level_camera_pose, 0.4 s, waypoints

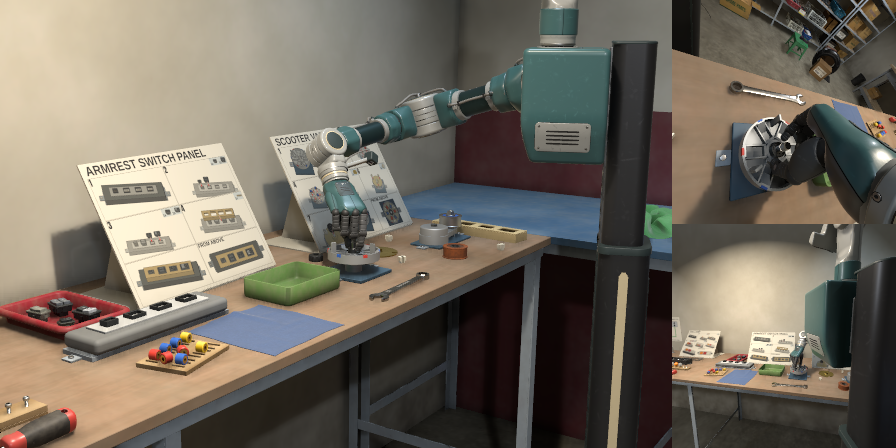R 39 450 1920, 1 100 2, 40 1 -91, 18, tips 15 25 124, 15 70 125, 6 44 65, -10 43 57, -22 42 51. Base. Camera 515, 0 21 98, 100 0 0
R510613730501600502540501409018t500500500i500500500m500500500r500500500l500500500 B500500500

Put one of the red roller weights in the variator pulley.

R511598728501600502546501411019t500499500m500499508r500497509l501498507
